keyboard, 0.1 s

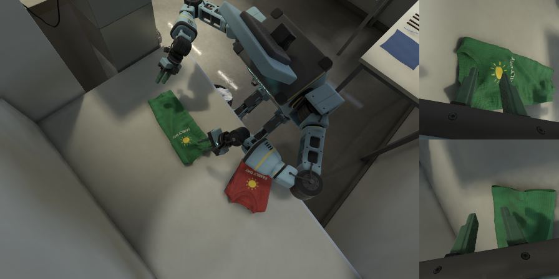R -172 983 738, -52 74 -42, 57 67 48, 35. L 47 991 389, -69 72 7, -40 -45 80, 33. Base. Camera 1117, 7 92 39, 100 -8 0

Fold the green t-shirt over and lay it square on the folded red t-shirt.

R> d1 r2 s5 i1 q2 l1 L> r1 w2 q3 l1 z3
